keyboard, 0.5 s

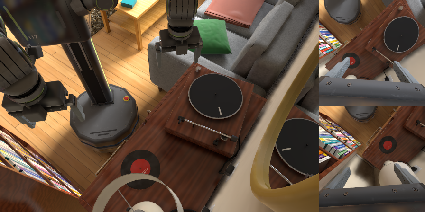R -264 490 247, 0 100 0, 99 0 15, 110. L 47 571 498, 0 100 0, 99 0 15, 110. Camera 998, -2 87 50, 100 2 0

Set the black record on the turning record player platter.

R> r23 L> r22
